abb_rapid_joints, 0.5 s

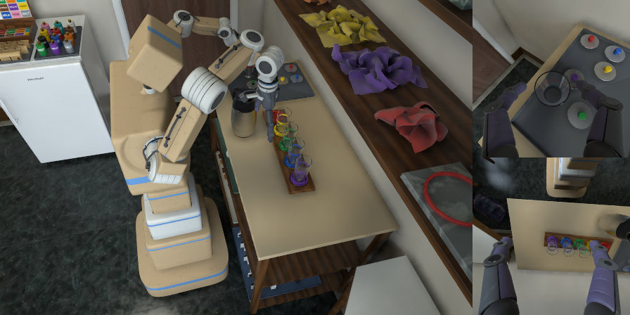R joints 157 1 -135 75 -85 73 47, 367 -180 433, 0 0 -100, 0 100 0, 126, tips 0 -74 146, 0 74 147. L joints 102 59 -118 68 -44 -19 -136, 559 628 149, 55 41 -73, 60 -80 0, 84, tips 0 51 146, 0 -50 147. Torso joints 497. Base. Camera 71 -921 1205, 17 61 -77, 97 -25 2
T_ROB_R: MoveAbsJ [157.3,0.9,-135.0,74.6,-85.1,72.6,47.3], vmax, fine, tool0;
T_ROB_R: g_MoveTo 126.1;
T_ROB_R: Set_thumb [0.0,-74.4,146.1];
T_ROB_R: Set_index [0.0,73.7,146.7];
T_ROB_L: MoveAbsJ [102.2,58.9,-118.2,68.2,-44.5,-19.4,-135.9], vmax, fine, tool0;
T_ROB_L: g_MoveTo 83.6;
T_ROB_L: Set_thumb [0.0,50.5,146.1];
T_ROB_L: Set_index [0.0,-49.6,146.5];
Set_torso [496.8];
Set_base [0.0,0.0,0.0];

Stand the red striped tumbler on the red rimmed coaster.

T_ROB_R: Set_index [0.0,73.6,146.8];
T_ROB_L: MoveAbsJ [96.0,57.5,-118.7,65.6,-38.1,-18.9,-135.7], vmax, fine, tool0;
T_ROB_L: g_MoveTo 83.8;
T_ROB_L: Set_thumb [0.0,50.3,146.1];
T_ROB_L: Set_index [0.0,-50.3,146.2];
Set_base [0.1,-0.1,0.0];
